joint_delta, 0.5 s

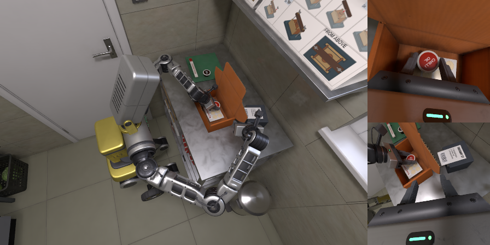R joints 89 49 -55 86 -74 83 -23, 531 -184 208, 32 63 -71, 89 -45 0, 56. L joints 94 25 -89 104 -125 81 77, 536 40 60, 65 -6 -76, -9 -100 0, 52. Torso joints 277. Base. Camera 129 -431 933, 18 43 -88, 93 -38 0

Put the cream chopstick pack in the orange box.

L505500504499506504497517 B500500500
